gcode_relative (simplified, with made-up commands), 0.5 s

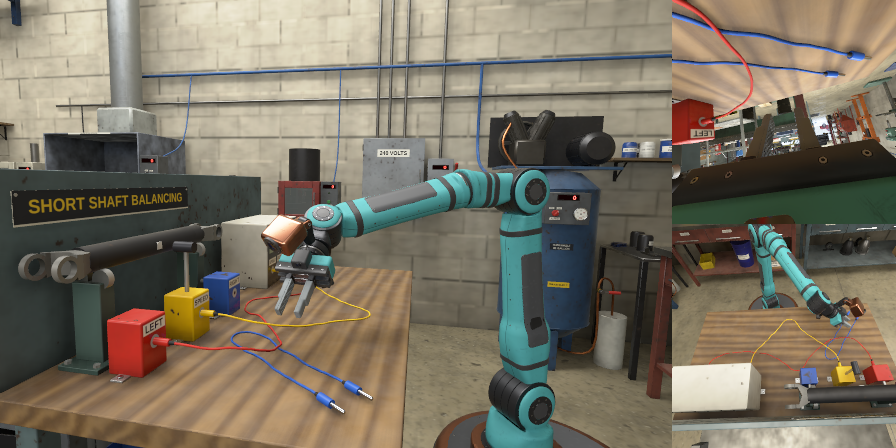R 597 480 108, 8 78 -61, -99 10 0, 29. Base. Camera 356 1171 351, 22 -97 -11, -98 -22 2

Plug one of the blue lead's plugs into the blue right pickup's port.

G91 G1 X-42.8 Y20.8 Z-8.7 A0.0 B-0.1 C20.5 S28.9
